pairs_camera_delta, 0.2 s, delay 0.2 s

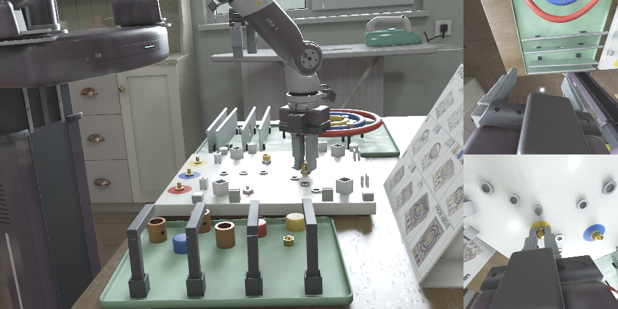R 156 20 1084, 7 96 28, -83 -11 55, 17. L 39 -297 1481, 6 96 28, -41 28 -87, 94. Base. Camera 383, -7 -96 -28

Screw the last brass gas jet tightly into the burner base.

R: position x=+0 y=-2 z=-1 rotation rx=+0.0 ry=+0.4 rz=+0.2 grip=+18 | L: position x=+0 y=+0 z=+0 rotation rx=+0.1 ry=+0.0 rz=-0.1 | base forward=+0 left=+0 turn_left=+0.0
